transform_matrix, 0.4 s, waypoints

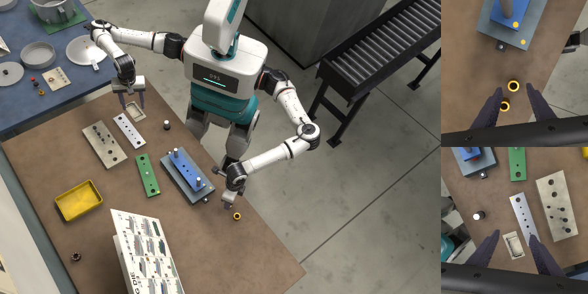R 330 -300 182, 0 0 -100, 52 -85 0, 67. L 516 243 60, 0 0 -100, -100 0 0, 53. Base. Camera 1100 339 1453, -50 -14 -86, -39 92 7
right matrix: 0.853 0.521 0.002 0.330 0.521 -0.853 0.000 -0.300 0.002 0.001 -1.000 0.182; gripper: 0.067
left matrix: -0.003 -1.000 -0.003 0.516 -1.000 0.003 0.002 0.243 -0.002 0.003 -1.000 0.060; gripper: 0.053
base: 0.000 0.000 0.000

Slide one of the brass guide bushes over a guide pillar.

left matrix: -0.003 -1.000 0.004 0.518 -1.000 0.003 -0.001 0.242 0.001 -0.004 -1.000 0.018
